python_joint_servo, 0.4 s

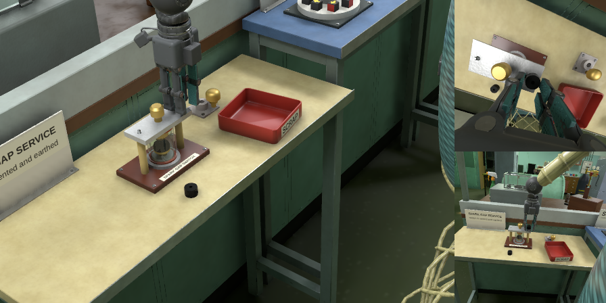R joints 126 7 40 103 127 46 74, 692 57 136, 1 1 -100, -16 -99 -1, 30. Torso joints 677. Base. Camera 11 1174 918, 38 -72 -58, -90 -43 -6
arm.servo_j([2.203, 0.116, 0.702, 1.799, 2.225, 0.799, 1.286])
arm.gripper.move(0.030)
torso.move(0.677)
base.move(0.000, 0.000, 0.000)

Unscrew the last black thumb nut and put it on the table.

arm.servo_j([2.226, 0.080, 0.664, 1.788, 2.296, 0.771, 1.548])
arm.gripper.move(0.000)
